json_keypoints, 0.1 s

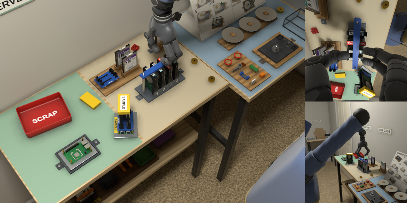R 688 131 161, 0 0 -100, -100 -7 0, 33, tips 0 -29 159, 15 26 160, -15 27 160. Camera -95 732 1170, 50 -36 -79, -58 -81 0
{"arm": {"points": [687.5, 131.9, 280.6, 714.6, 133.3, 160.7, 661.6, 129.5, 160.5], "thumb": [0.0, -28.9, 158.5], "index": [15.2, 26.5, 160.4], "middle": [-15.2, 26.9, 159.5]}}

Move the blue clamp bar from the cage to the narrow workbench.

{"arm": {"points": [685.0, 131.2, 262.7, 711.9, 133.0, 142.8, 658.8, 128.7, 142.6], "thumb": [0.0, -29.0, 158.5], "index": [15.2, 26.6, 160.3], "middle": [-15.2, 27.0, 159.5]}}
